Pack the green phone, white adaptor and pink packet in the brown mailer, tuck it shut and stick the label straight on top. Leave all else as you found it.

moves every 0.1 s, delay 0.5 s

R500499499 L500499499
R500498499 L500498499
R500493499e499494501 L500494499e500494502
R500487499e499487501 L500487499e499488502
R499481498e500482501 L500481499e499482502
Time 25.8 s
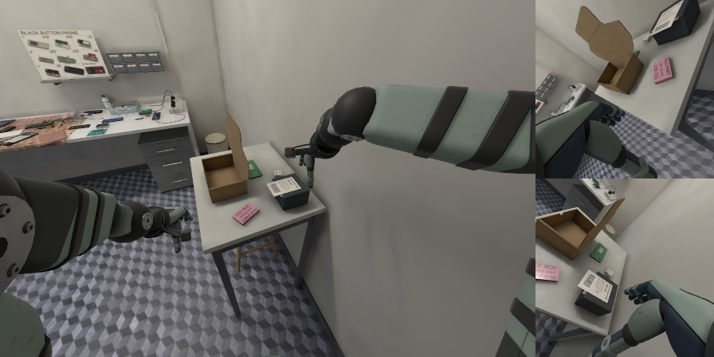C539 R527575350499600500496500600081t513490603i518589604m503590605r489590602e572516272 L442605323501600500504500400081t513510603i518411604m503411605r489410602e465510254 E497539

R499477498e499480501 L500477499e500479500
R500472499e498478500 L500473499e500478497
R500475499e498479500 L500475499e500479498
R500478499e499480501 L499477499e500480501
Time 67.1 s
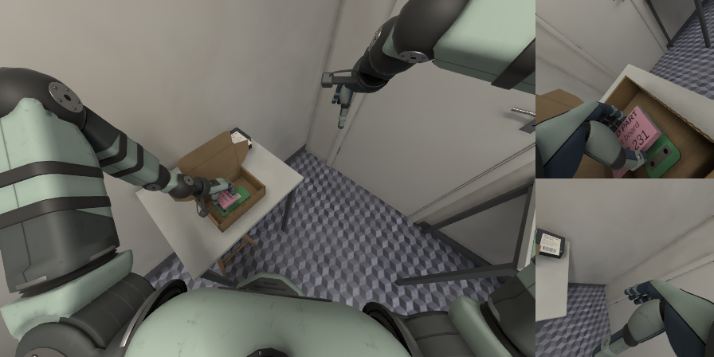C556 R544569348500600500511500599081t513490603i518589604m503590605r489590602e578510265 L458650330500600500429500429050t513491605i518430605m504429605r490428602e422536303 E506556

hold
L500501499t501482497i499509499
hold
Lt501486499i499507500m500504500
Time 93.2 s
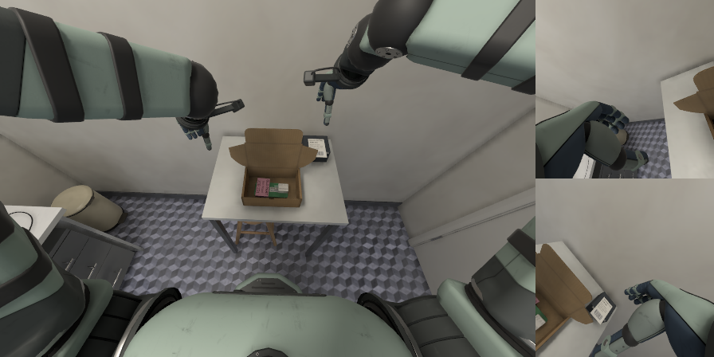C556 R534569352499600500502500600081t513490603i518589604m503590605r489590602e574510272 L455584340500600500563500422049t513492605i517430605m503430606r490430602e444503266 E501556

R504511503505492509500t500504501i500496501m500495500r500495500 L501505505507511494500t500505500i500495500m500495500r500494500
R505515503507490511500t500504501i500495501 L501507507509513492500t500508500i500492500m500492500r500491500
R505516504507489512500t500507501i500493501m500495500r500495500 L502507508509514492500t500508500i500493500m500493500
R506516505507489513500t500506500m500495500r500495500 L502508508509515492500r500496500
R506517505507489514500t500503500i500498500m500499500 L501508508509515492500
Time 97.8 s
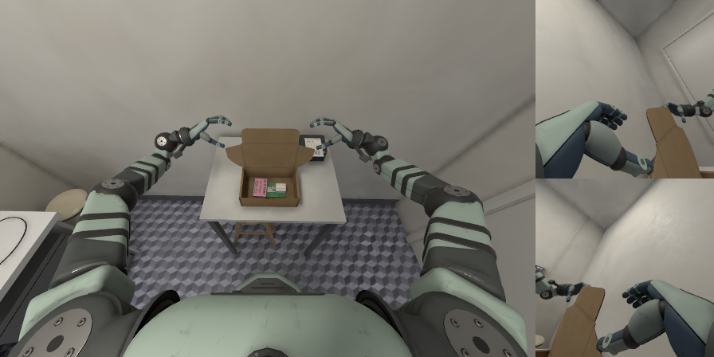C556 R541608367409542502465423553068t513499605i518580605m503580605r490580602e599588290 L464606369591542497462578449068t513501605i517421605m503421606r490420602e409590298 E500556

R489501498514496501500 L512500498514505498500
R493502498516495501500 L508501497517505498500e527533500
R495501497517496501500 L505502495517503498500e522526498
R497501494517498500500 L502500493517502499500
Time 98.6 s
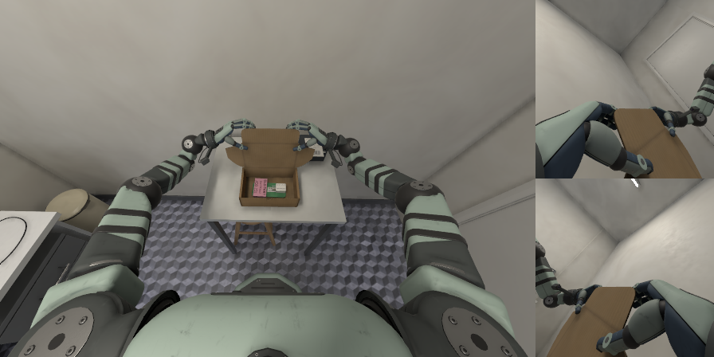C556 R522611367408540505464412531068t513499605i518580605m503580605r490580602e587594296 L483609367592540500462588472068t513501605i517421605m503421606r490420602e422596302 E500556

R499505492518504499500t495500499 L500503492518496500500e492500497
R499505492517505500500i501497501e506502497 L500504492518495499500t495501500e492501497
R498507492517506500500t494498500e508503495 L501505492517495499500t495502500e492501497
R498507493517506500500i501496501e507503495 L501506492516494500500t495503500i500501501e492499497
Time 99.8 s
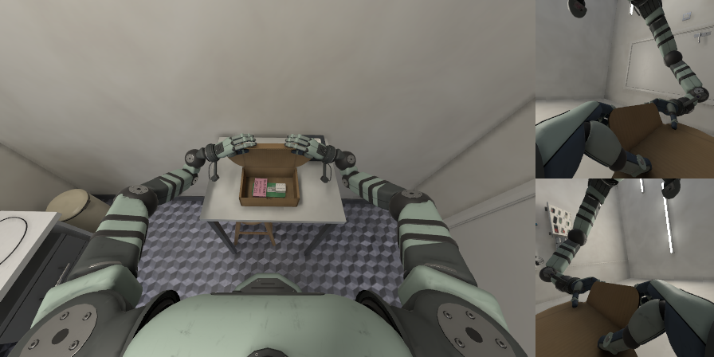C556 R521616361414524544460414468066t512501605i517579606m503580605r490580602e587600294 L483614361588524540461586534067t511500604i518420606m503421606r490420602e417599299 E500556

R497519498505512500500i502499500 L501517497506489499500t502497501m500501500r500502500e498513492
R507504497502509505500t501497499 L492503497502491495500t503490501i500504500m500503499r500505500e492511489
R518488496500506510500e511511485 L483487496500494491500t502499500i501500500m500499500r500499500e486509485
R522482497497505512500t502500500e514510482 L478481497497496488500e485508485
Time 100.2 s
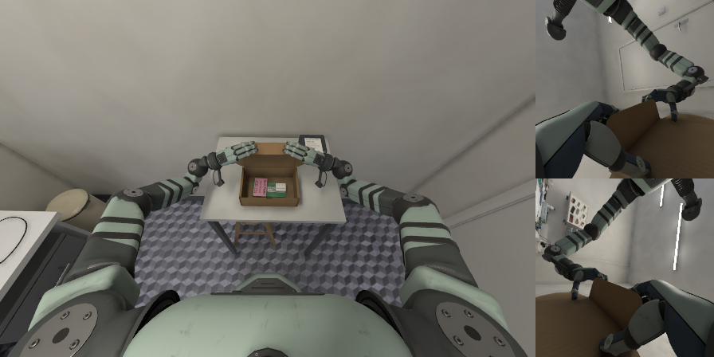C556 R520620359421512560454423455067t510500605i517579605m503580605r490580602e589602292 L484618360582513556456576547068t510501605i517421606m503421606r490420602e414600297 E500556

R522484497493504513500t502502501i500497500e511508485 L479483498493496487500m500498500
R519489500490503513500 L482488500489497488500
R517493501488502512500 L484493502487498489500
R515496501487502511500t500501500i499499500 L485497502486497489500
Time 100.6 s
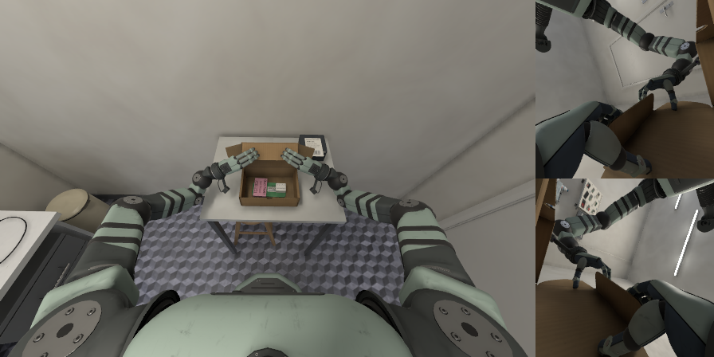C556 R520625359431506572448427456069t511498604i518581605m503580605r490580602e589605290 L484624359573506568451573547067t511501605i517420606m503421605r490421602e411605293 E500556

R515497500487503510500i499500501 L485497501487496489500
R516497499488506510500 L484497499488494490500
R517497497490509510500i499501500 L483497498490491491500
R518498497492512509500 L482497498492488491500
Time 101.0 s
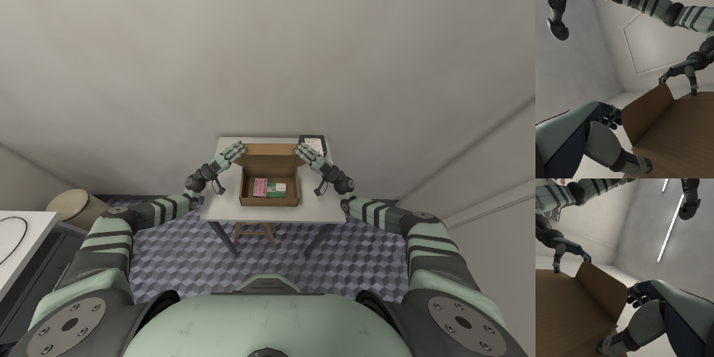C556 R530619358436499577461414466069t512498604i519579605m503580605r490580602e595608283 L474617359568499573463586536068t513500604i518420606m503420605r490420602e405607287 E500556

R517497498495514508500 L482497498494486492500
R516497501496515508500i500501500e502509490 L484497502496485493500
R514496507497515508500e498513491 L486497507497485493500e502511492
R511497515496514508500e491513499 L490498515496486493500e508515496
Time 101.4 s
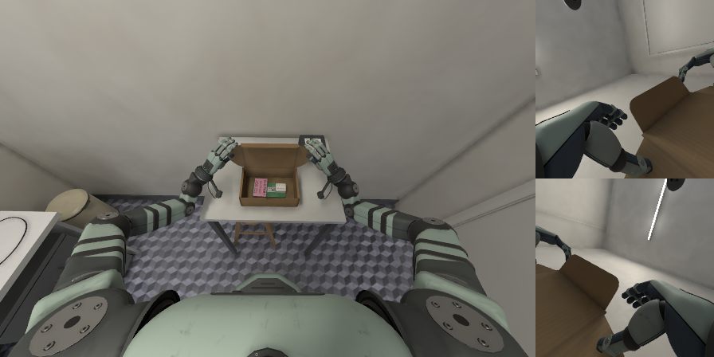C556 R536618359439503579473405483068t513499604i518579606m503580605r490580602e599608278 L468616360565503576474595518068t513501604i518420606m503420605r490420602e401607283 E500556

R507498523495513508500e485511507 L493498523495487492500e514513503
R504498529495511508500 L497499530495489492500e520510511
R501499530496509507500 L500499530495491493500e521508513
R500499519498505504500 L501498518
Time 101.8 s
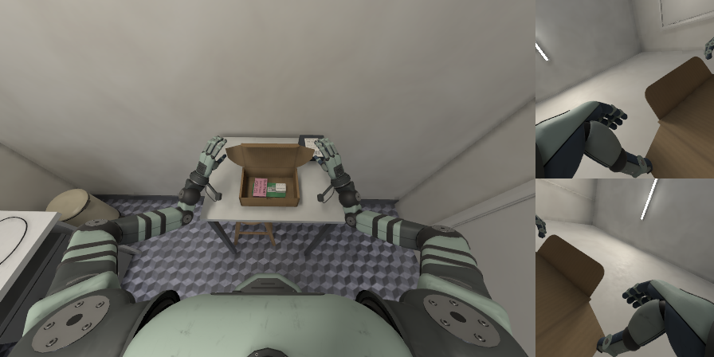C556 R545617359456505590486401498068t513499604i517579605m503580605r490580602e602609274 L459615361549505587486599502068t513501604i518420606m503420605r490420602e397607279 E500556

L500498505499498499500
L500498498
R500498497
hold
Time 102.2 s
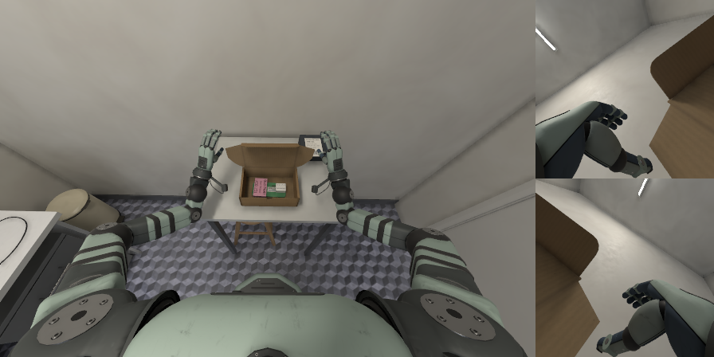C556 R549616369473507596498400506068t513499604i517580605m503580605r490580602e597614276 L455614371532507594498600494068t513501604i518420606m503420605r490420602e402613280 E500556

hold
L500501500
R500499500 L499501500
L499500499
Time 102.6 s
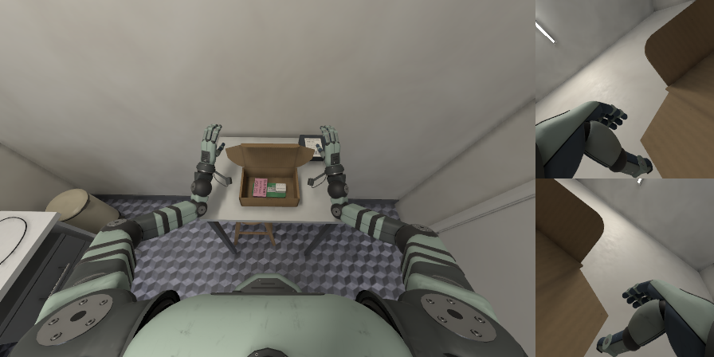C556 R550616373477508597502400508068t513499604i517580605m503580605r490580602e594615277 L455614376528508596502600491068t513501604i518420606m503420605r490420602e405613281 E500556

hold
hold
R495500494 L503499495
R491500489 L507499491
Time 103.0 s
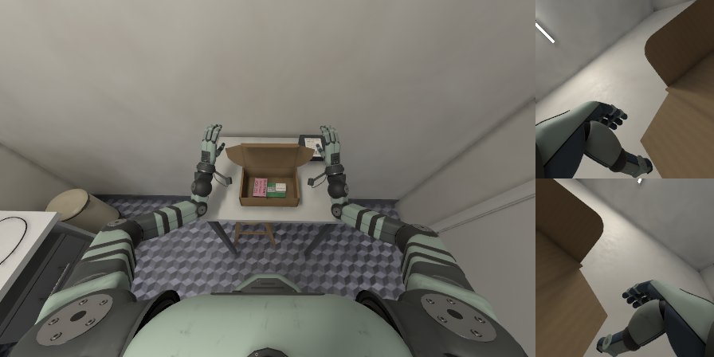C556 R550616373477508597502400508068t513499604i517580605m503580605r490580602e594615277 L455614376528508596502600491068t513501604i518420606m503420605r490420602e405614282 E500556

R489500486498501500500 L509500488498500500500
R490500487495501501500 L509500488496500500500
R492501490490500502500 L507501489490500499500
R495502492485499503500 L506502491485500497500
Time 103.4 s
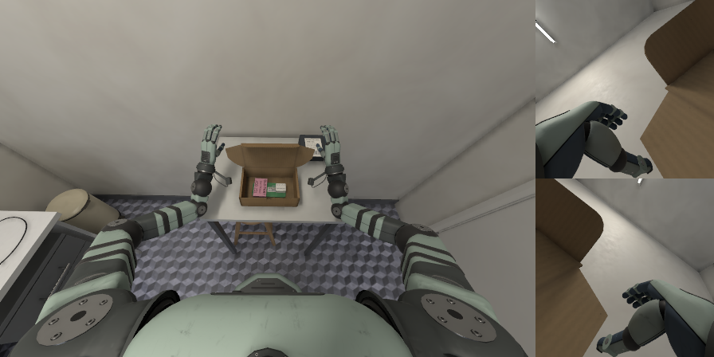C556 R550616374477508597502400508068t513499604i517580605m503580605r490580602e594615278 L455615376528508596502600491068t513501604i518420606m503420605r490420602e406614282 E500556

R494503493482500504500 L506503492482500497500
R493504494482500504500t505500501 L507504493482500497500t505501501
R491504494482500504500t507500501 L508504494482500497500t507501501
R489505494482500504500t510499501 L510505494481500497500t509501501e492492498
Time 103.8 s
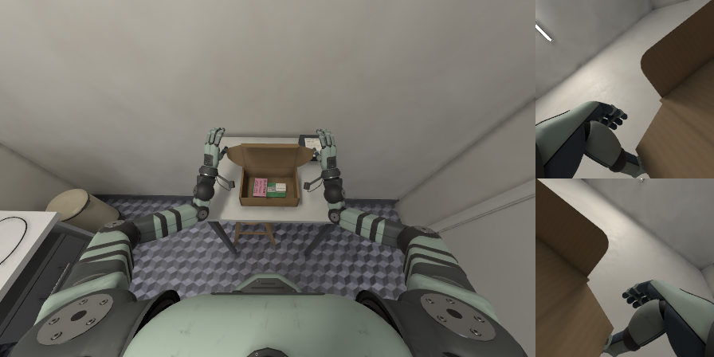C556 R546617369478511597503401512068t512499604i517580605m503580605r490580602e595615276 L458615372528511595502599488068t512501604i518420606m503420605r490420602e404613281 E500556

R488505495481499504500 L512506494481501497500t511502500
R488506496481499504500t512497500e505493500 L512507495481501497500t512503500
R487506497482500503500t510498500 L512505496482500497500t510502500
R486506496483500502500t508498500 L513506495484500498500
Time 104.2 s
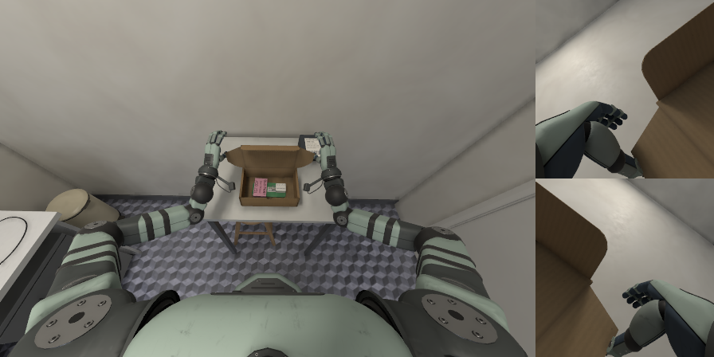C556 R544619367477533592507407535067t506500604i517580605m503580605r490580602e601610274 L460617369528533590505593465067t506500604i518420606m503420605r490420602e398608279 E500556

R485501496489495501500 L514502495489504499500
R486498495495490501500t503500500 L514497495494510500500t502501500
R486494494499486499500t501500500 L514493494499514501500t501500500
R487492494502484497500 L513491494502516502500
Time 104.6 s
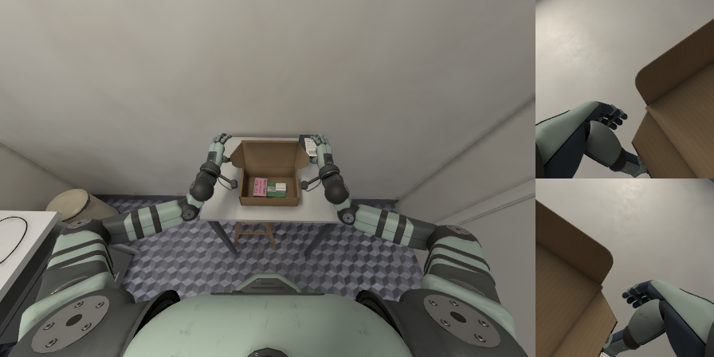C556 R540622365474557578512422561068t513499605i517580605m503580605r490580602e605606274 L464620367531557576508578438068t514501605i518420606m503420605r490420602e394604279 E500556

R487492495503483496500t501501500 L512493495503517504500t501499500
R489495496503483495500t501502500 L511495496503517505500t501498500e497492500
R490499494504485493500t501502500 L510499493504515506500
R491502490505488492500 L508502489505512507500t501497500
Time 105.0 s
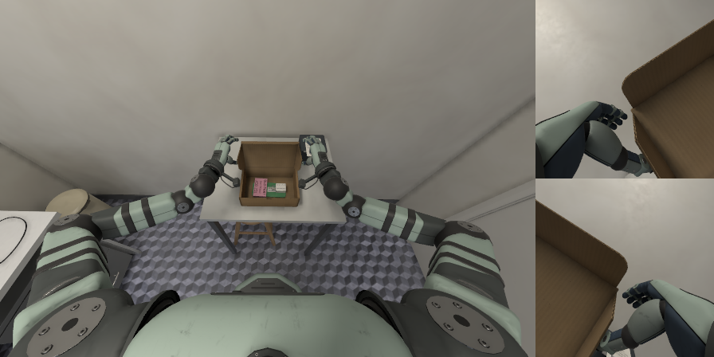C556 R533623362466567566506431572069t516498605i517580605m503580605r490580602e607601274 L470621364538567564501569427070t516503605i518420606m503420605r490420602e392599279 E500556

R493504486506492492500t501502500e501503497 L506504486507508508500
R495505484507496493500 L505504484508504507500t502497501
R496506483510499495500t501504501 L504506482510502505500t502496501
R497506482513500496500 L502506482512500503500i500501500
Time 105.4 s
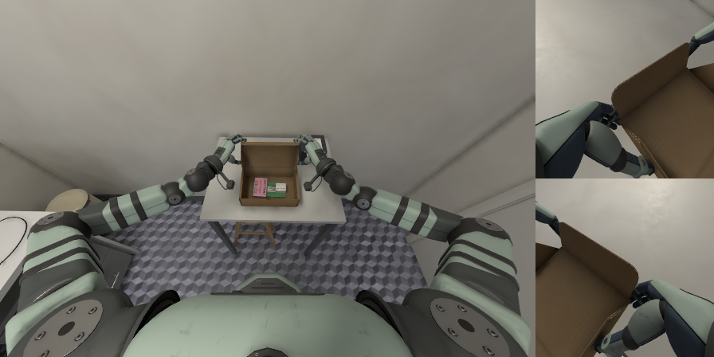C556 R528621361456567560483429568069t514498604i517580605m503580605r490580602e610596274 L476619362548567556479571433070t514503604i518420606m503420605r490420602e389594279 E500556

R498507483514501497500i501499500 L501507483514499502500
R498508483514502498500t502504501 L501508483515498502500t502495501i500502500
R498510484514503498500i501498500 L501510483514498502500
R498511484514503498500t502504500 L502511484513498502500
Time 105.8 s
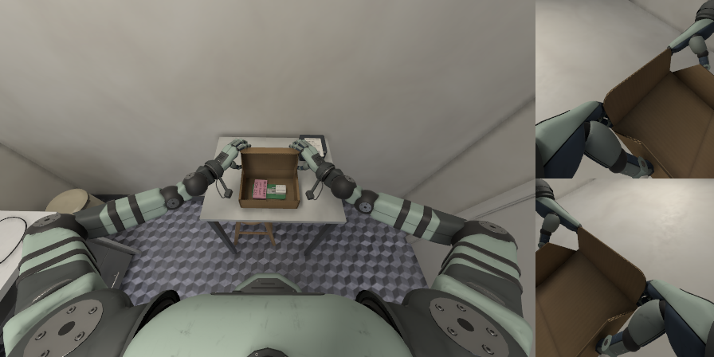C556 R525622355457566561468425559070t513497604i517580605m503580605r490580602e611595272 L478621357546566559465575444071t513503604i518420605m503420605r490420602e388594277 E500556

R499513486513503497500 L501512485513497502500i500503500
R499514487513504497500t502504500i501497500 L501514487513496502500
R499516489513505497500 L501516489513496502500t501497500
R499518491512505497500i500496501 L501518491512495503500i501504501e515525494
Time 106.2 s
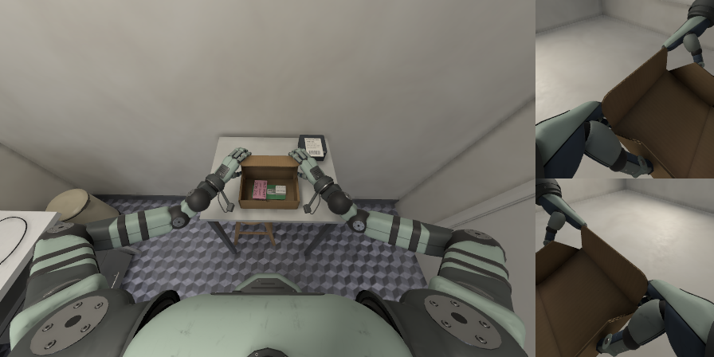C556 R525625349461555574465417543069t513498605i517581605m503580605r490580602e610601270 L478624350543555572462583459069t513502605i517419605m503420605r490420602e389600274 E500556

R499519494512505497500i500496501 L501519493512495503500
R500519494512505496500i500495502e483522494 L500519494512495503500t501499500i501504501
R502513494507504491500t501501501i500495501e495509494 L497514494507496508500
R505508494501502486500 L494508494502498514500
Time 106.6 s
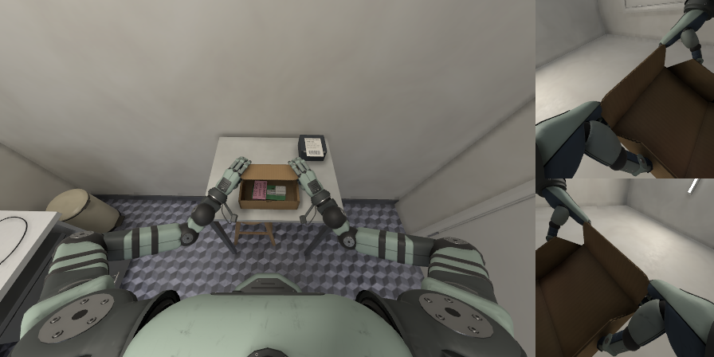C556 R525630344467540585463411528068t513500604i518582604m503580605r490580602e607609268 L478628345539541583462589475068t513500605i517419605m503420605r490420602e392608273 E500556

R508506493499501484500 L492505493500500516500t502499500i500503501
R508508493498499484500t501500500 L492508492499501516500t501500500
R507511493496497485500t499498499 L493511493497503515500t499502500
R506515492495496487500 L493514493495504513500i500501500
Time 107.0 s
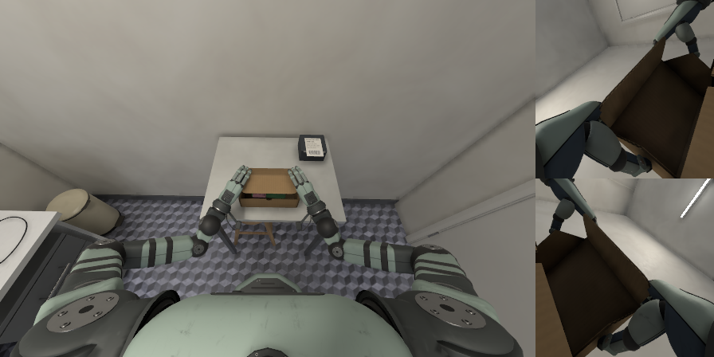C556 R525636341473528592460409516067t513500604i518581605m503580605r490580602e600618266 L478634343532528590459590487067t512500605i518420605m503420605r490420602e398617270 E500556

R504517493494495490500i500500501 L494517493494505511500
R503518494492495492500 L496518493493505508500
R503520495490495493500 L497520495491505506500
R502516497490495495500i500499499 L498517497490505506500i500501500
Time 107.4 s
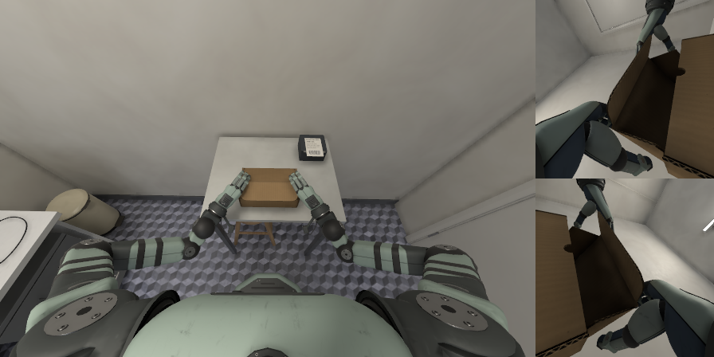C556 R528640338481534592440422516065t514501605i518578606m503580605r490580602e605614265 L475638340524534591439578487066t514499605i518422606m503420605r490420602e393612269 E500556

R501500501493495496500 L499500501493505504500i500501500
R501482505497496498500 L499481505496504503500
R502473508499497498500i500501500e510482499 L499472509498503502500i501500500e491482499
R502472510499497498500 L498473510499503501500i500499500
